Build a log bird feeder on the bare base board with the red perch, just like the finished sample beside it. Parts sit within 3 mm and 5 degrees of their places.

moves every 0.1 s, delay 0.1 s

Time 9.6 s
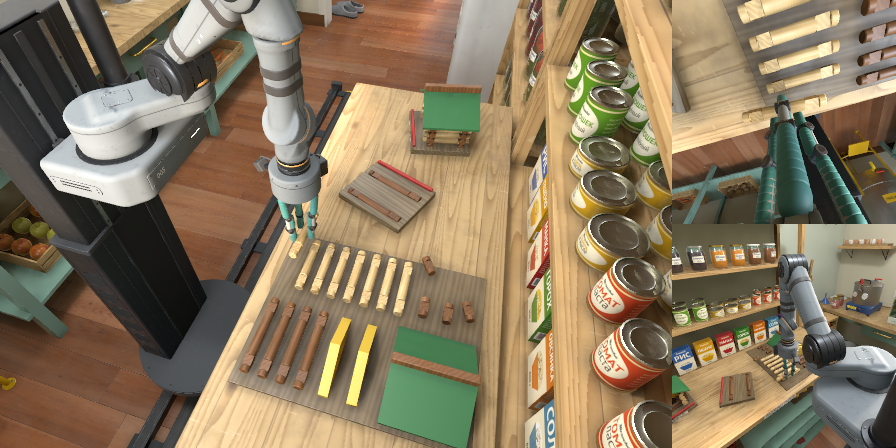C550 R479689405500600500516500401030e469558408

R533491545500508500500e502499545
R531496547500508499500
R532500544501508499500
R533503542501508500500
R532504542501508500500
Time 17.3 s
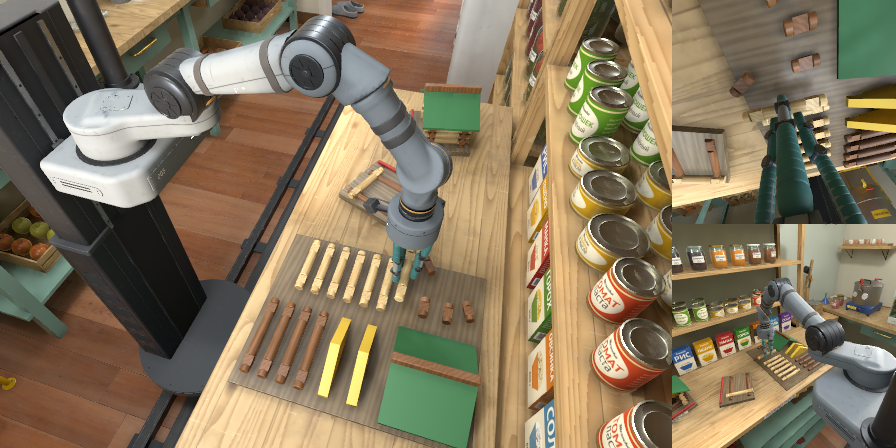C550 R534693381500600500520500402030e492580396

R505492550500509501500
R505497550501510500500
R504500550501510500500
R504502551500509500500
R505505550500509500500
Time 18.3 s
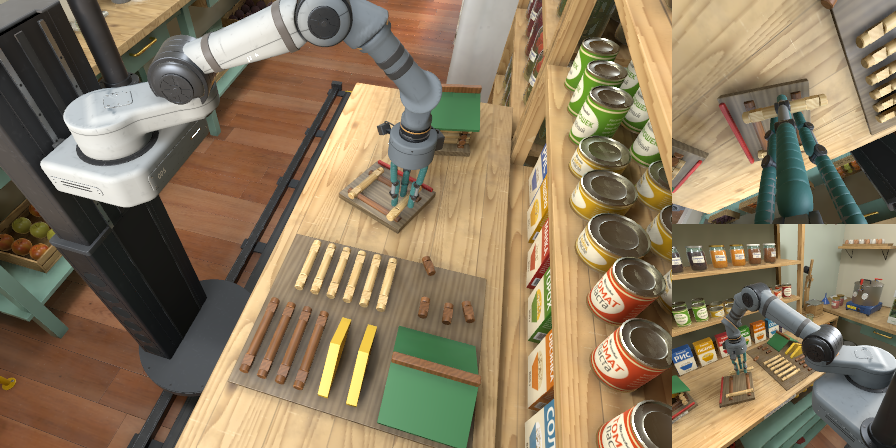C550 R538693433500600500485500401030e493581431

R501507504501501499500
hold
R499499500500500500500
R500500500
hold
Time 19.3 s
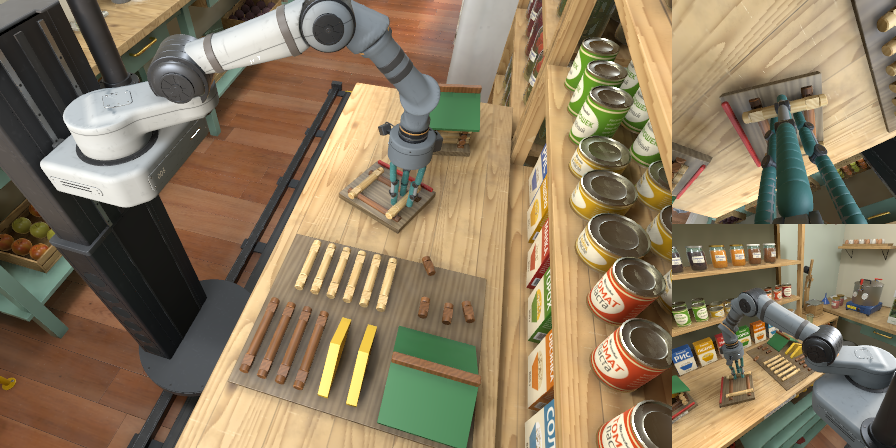C550 R539697437499600501483500402030e495585434

R501505500
hold
hold
R500501499500500500510
R500501499500500500508
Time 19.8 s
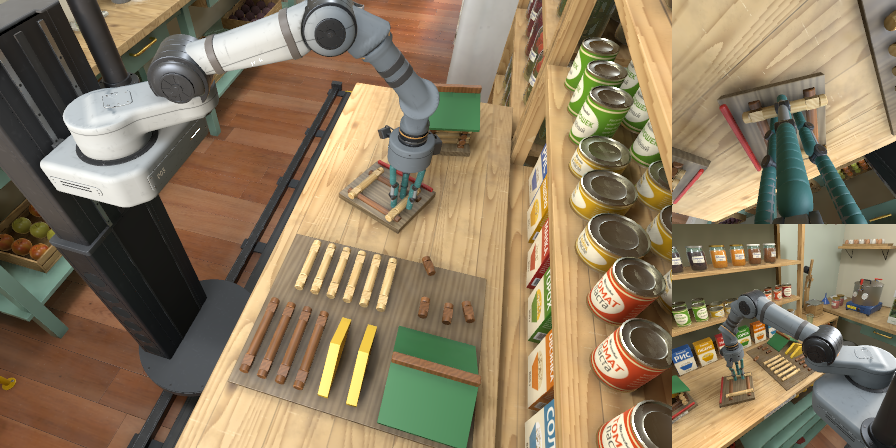C550 R539700437500600500483500402030e495586434

hold
R500500500
R499495500
R499486500
R494478494500499500500
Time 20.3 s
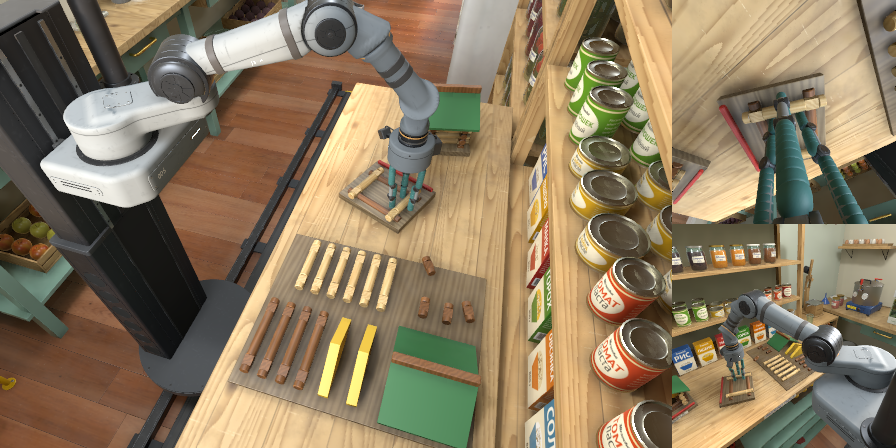C550 R539699437500600500482500402038e495586434

R486473485500498500500e486474494
R477475475500497500500
R470480469500496501500
R467486464500495501500
R466491462500495501500
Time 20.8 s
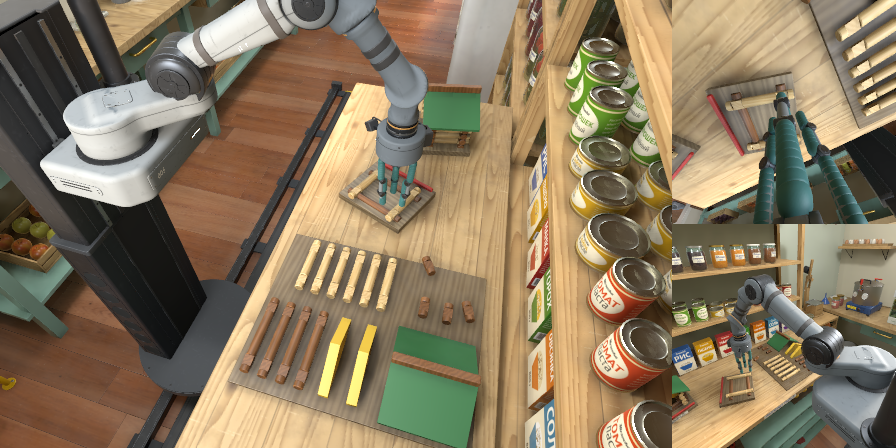C550 R529687427500600501487501401038e487571428

R464495461500495501500
R464497462500495501500
R464498462499495501500
R465499462499495501500
R465501462500495501500
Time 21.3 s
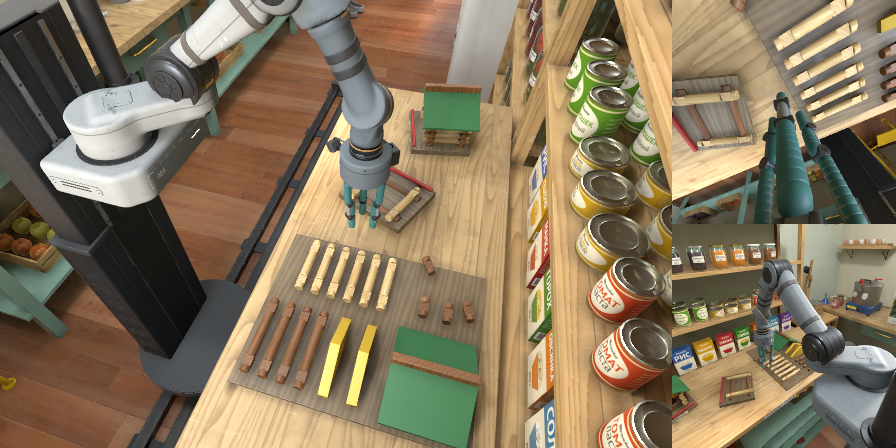C550 R510683405501600501497501400038e478560414

R465502461500495501500
R465503461500495501500
R465504462499495501500
R465505463499495501500
R465505463500495501500
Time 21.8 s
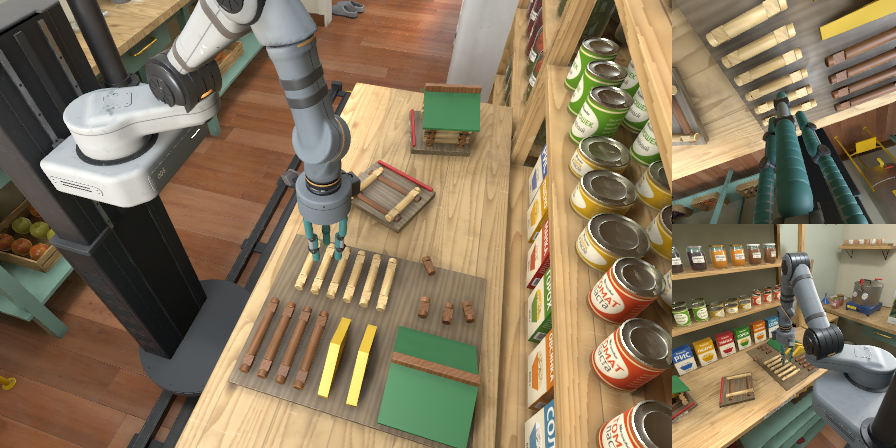C550 R491685384500600501507501400038e470557397

R465506462500495501500
R465507462500495501500e481505468
R465508463499495501500e481506468
R466509464499495500500e481505463
R468511466500495500500e481508463
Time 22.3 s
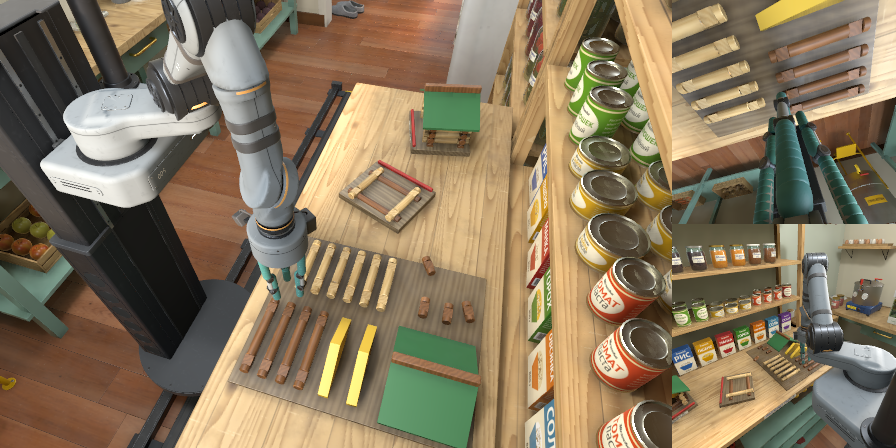C550 R472688363500600501517501401038e460558377

R472512469500496501500
R479511476499497501500
R487511486
R493508493499499500500
R497503497
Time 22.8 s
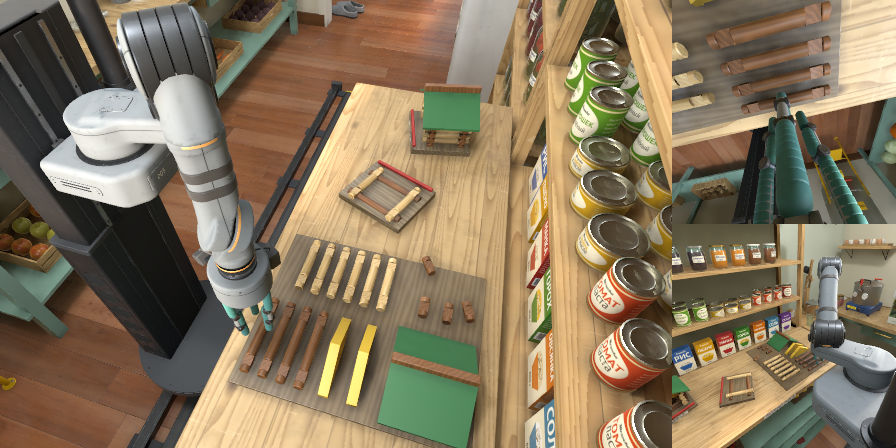C550 R458695348500600501523501403038e452563361

R500500499500500500500
hold
hold
hold
R500506500
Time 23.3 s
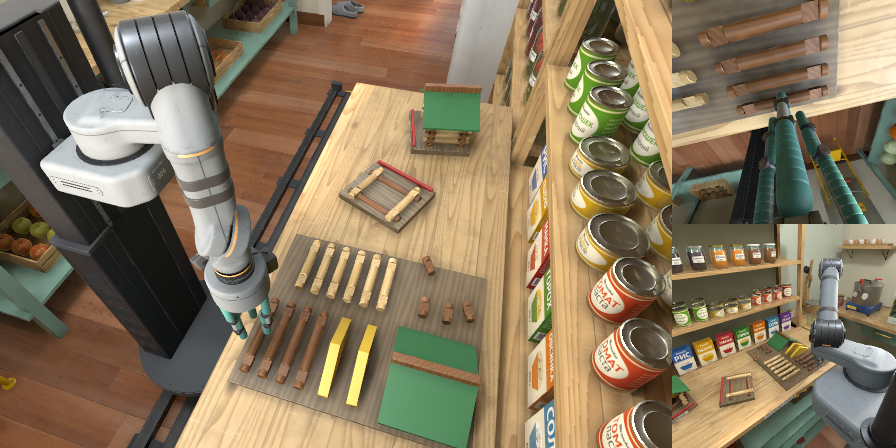C550 R458695348500600501524501403038e452564360

R501511500
R501513500
R500512500
R500509500
R500505501
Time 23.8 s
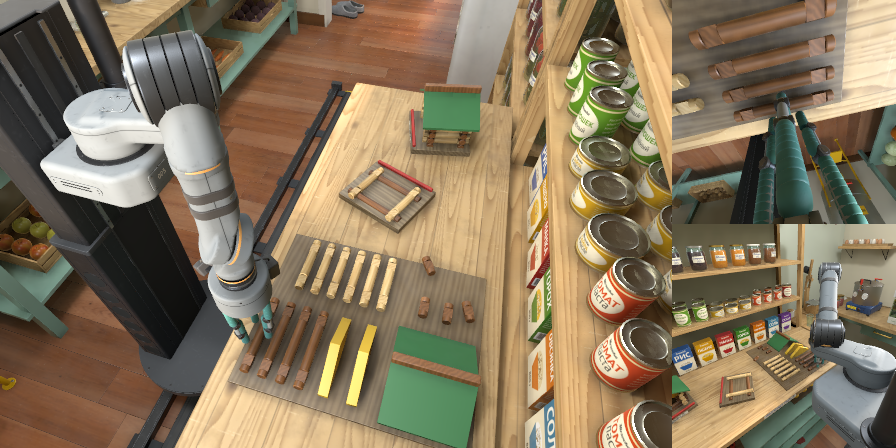C550 R458701348500600501524501403038e453568357

R500502500
hold
hold
R500500500500500500484
hold
hold
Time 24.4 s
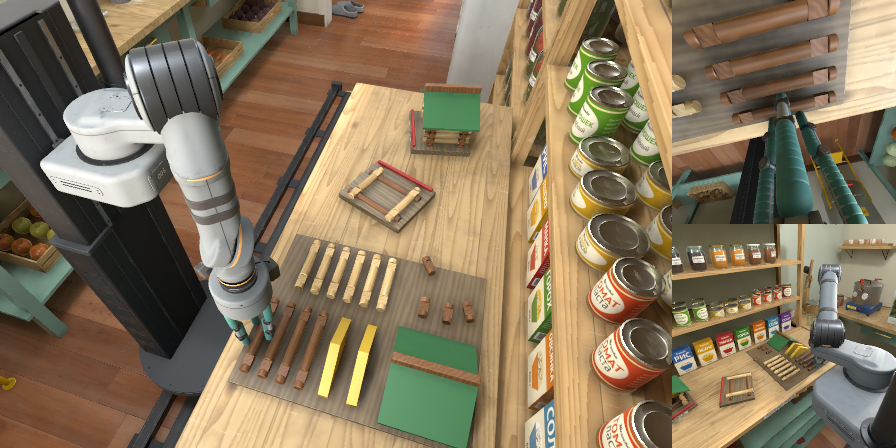C550 R458702348500600501524501403038e454570356

hold
hold
hold
R500499500500500500491
R501491501
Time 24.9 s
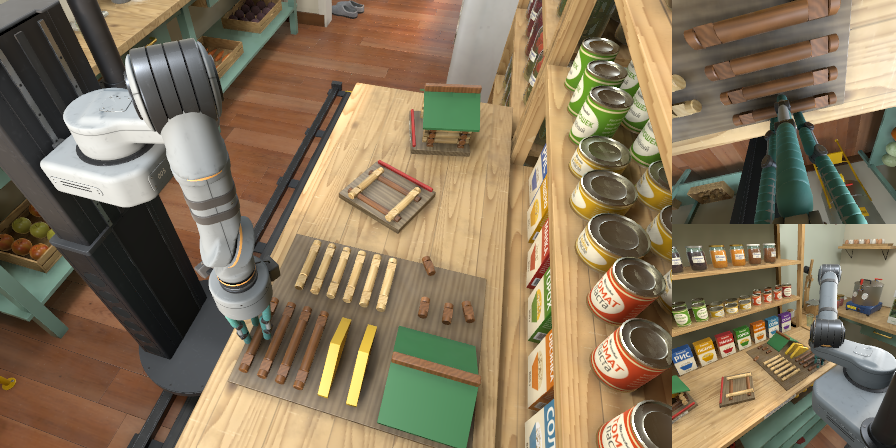C550 R458702348500600501524501403030e454570356

R502483504500498500500e497486518
R509479514500495500500e501484529
R517478525500491500500e508481534
R524481533500487501500e516483535
R528486537500486500500
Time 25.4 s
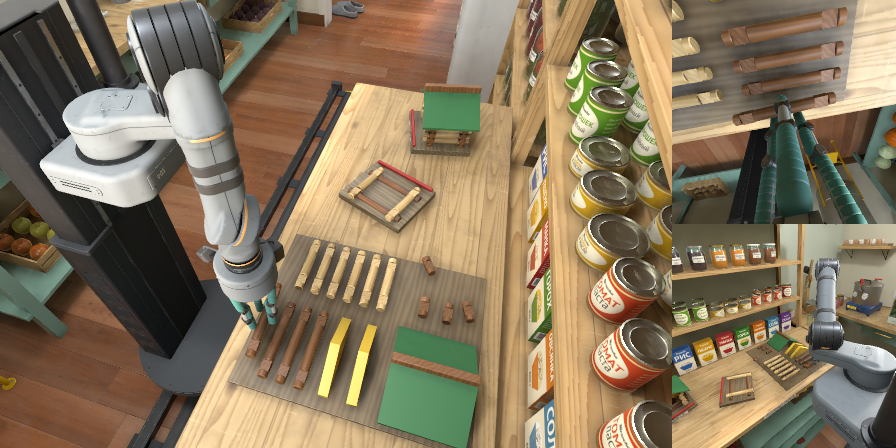C550 R462693354500600500531500405030e455562368

R529491539501485500500
R529493541501485500500
R530494541500485500500
R530496541500485499500
R530497541501484499500
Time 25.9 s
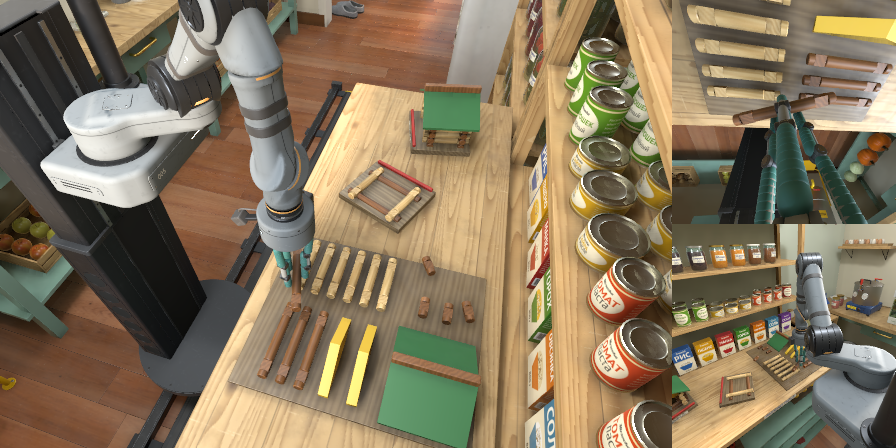C550 R478688375499600500557501418030e465557388

R529498540501484500500
R529499541501485500500
R530500541501485499500
R530501541501485499500
R529501541500485499500
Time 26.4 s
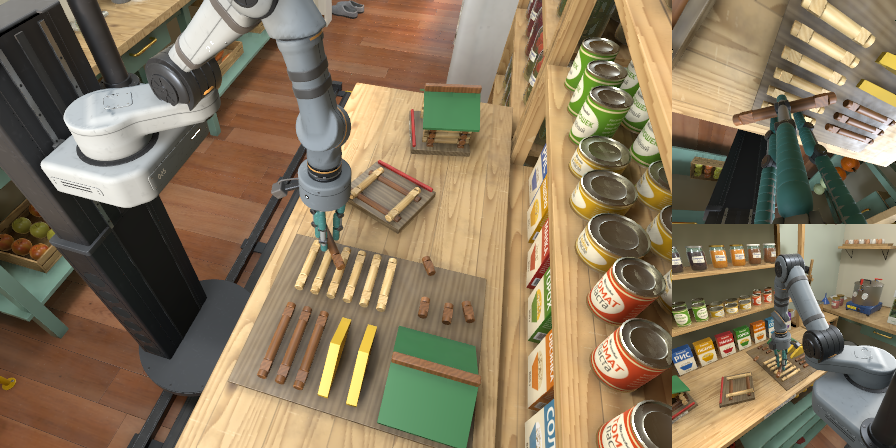C550 R494687398499600500579501438030e474558407

R529502540500485499500
R529503541501485499500
R530505541501484499500
R529506539501485500500
R526507535500486500500
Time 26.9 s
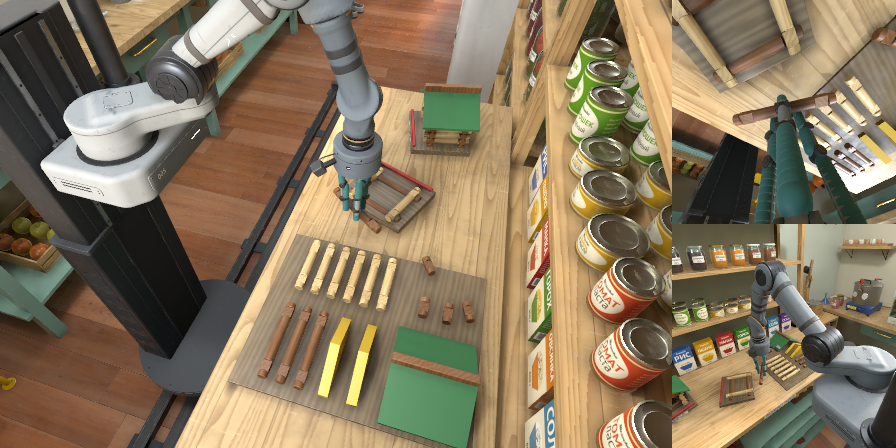C550 R510688421499600500593501464030e482563424

R522509530500489499500
R515510521501492499500
R509509512501495499500
R505505504
hold
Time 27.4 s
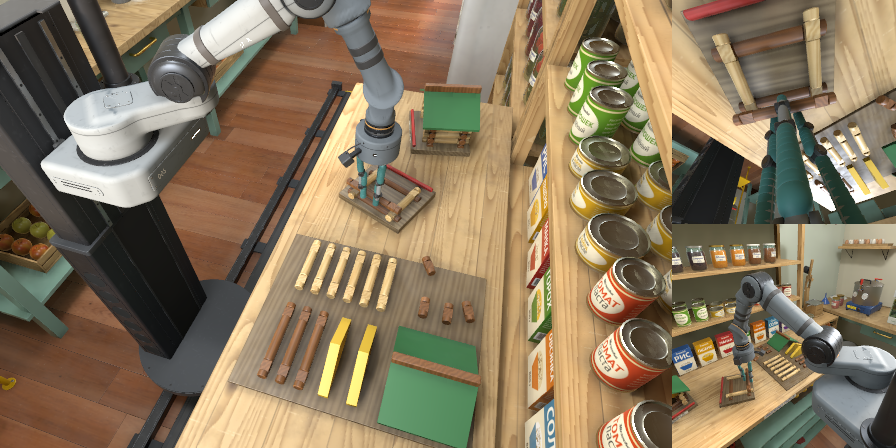C550 R520693436499600500598501482030e487570434

hold
hold
R500503499
R500507499
R500508499
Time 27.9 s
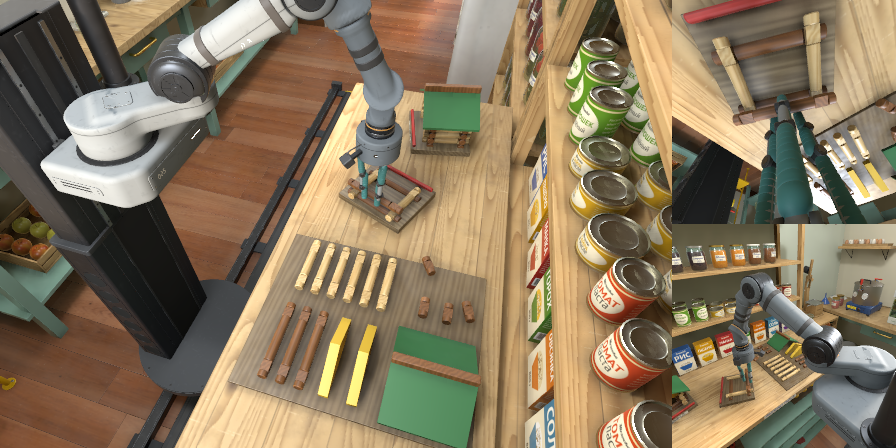C550 R520694436499600500598501482030e488571434

R500508500
R500505500
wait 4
R501501501
hold
hold
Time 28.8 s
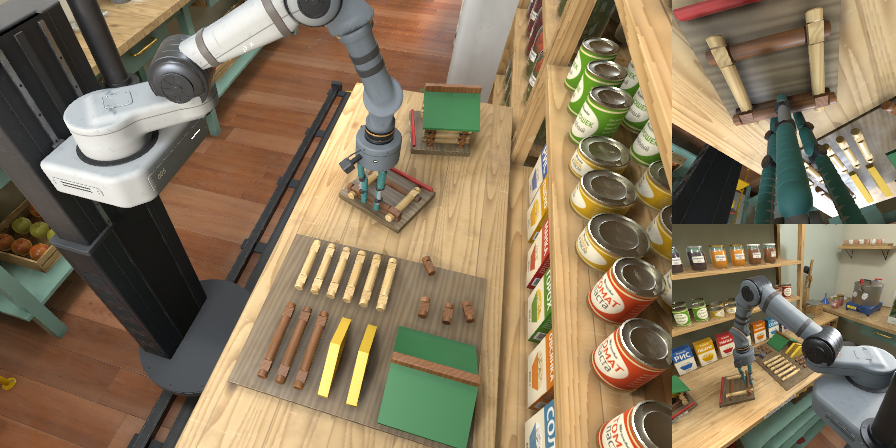C550 R520697436499600500598501482030e489573434

hold
R500501500500500500510
R500501500500500500508
hold
hold
R500495500
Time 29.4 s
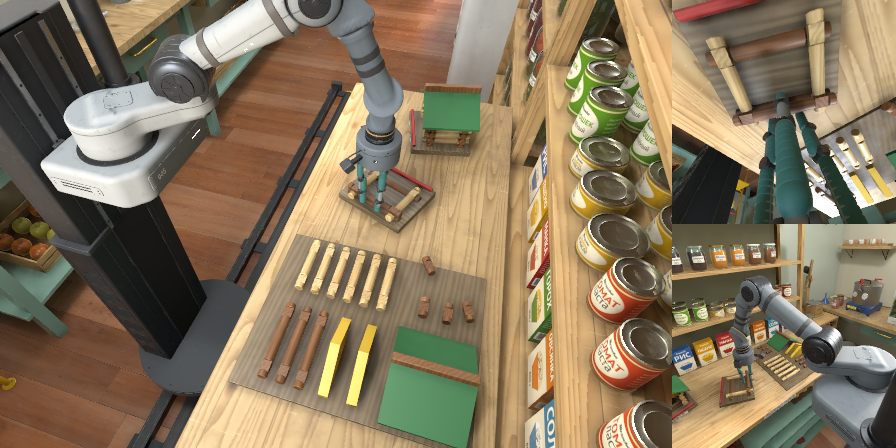C550 R520698436499600500598501482038e489573434

R500485500
R495480491500503500500e488486497
R486482477500508500500e486482487
R477486465500513500500e487481477
R474491456500516500500e487484471
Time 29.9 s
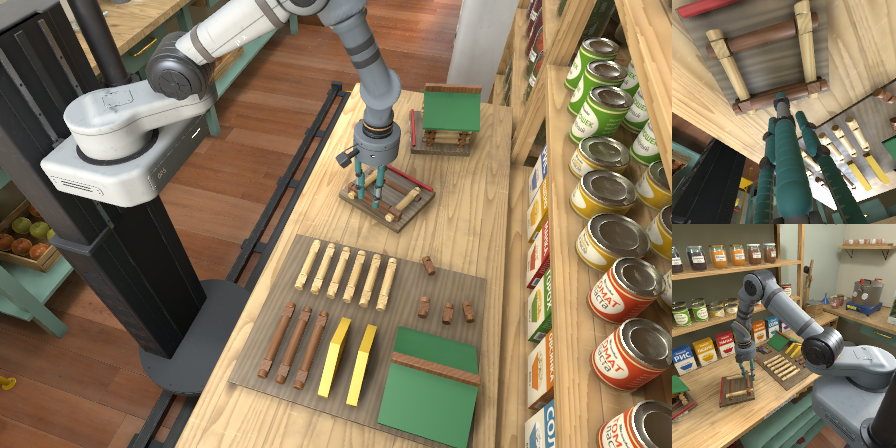C550 R518690431500600500597500477038e485567431

R473495453500517501500
R472497454500517501500
R472498454500517501500
R472500454500517501500
R472501453499517501500
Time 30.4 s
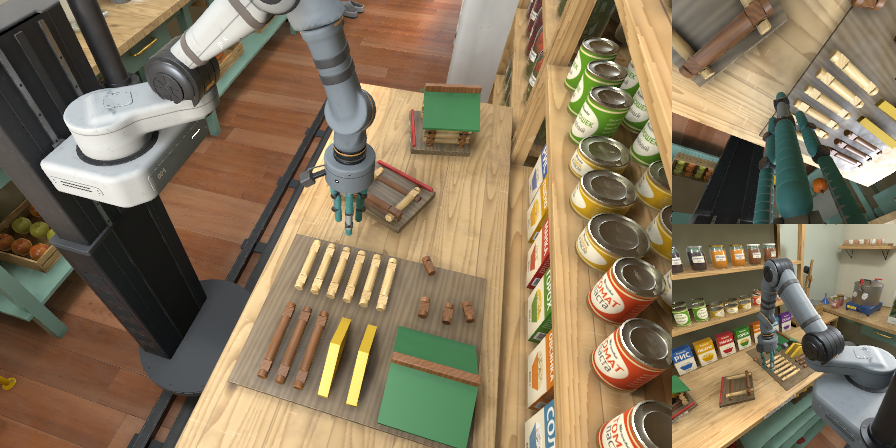C550 R503687406500600501585501447038e478560413

R472501453499517501500
R472502454500517500500
R472503454500517500500
R472503454499517501500
R472504454499517501500e483504466
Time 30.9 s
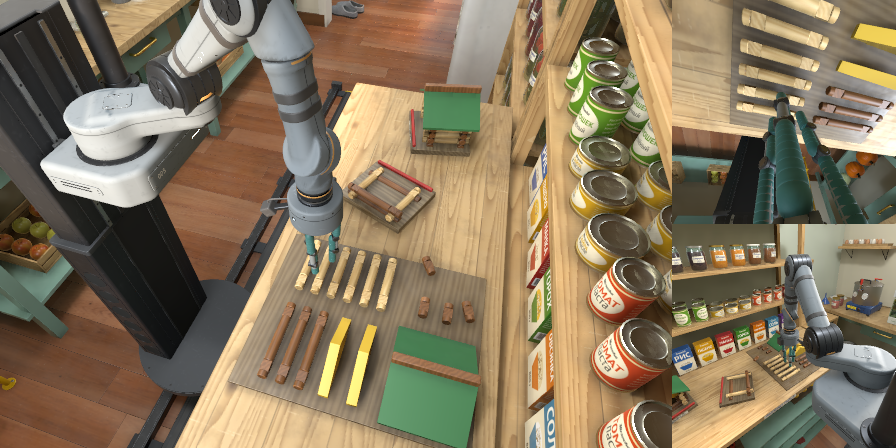C550 R488688380500600501563501422038e470559392

R472506454500517501500e482507465
R472507454500517501500
R474508457499516500500
R477509462499514500500
R482510471499510501500
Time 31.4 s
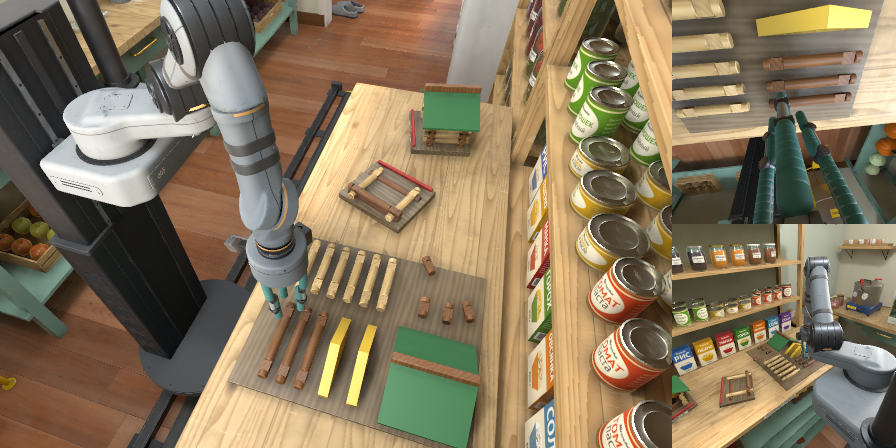C550 R473691355500600501535501406038e460562371

R489510482499506501500
R495508491499504500500
R498503496
hold
hold
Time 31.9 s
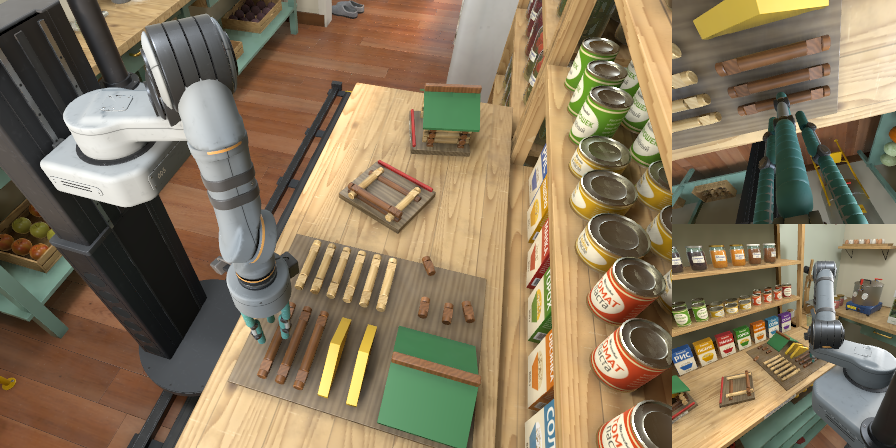C550 R467696345500600501523501403038e457566363

hold
R501506501
R500511500
R500512500
R500512500
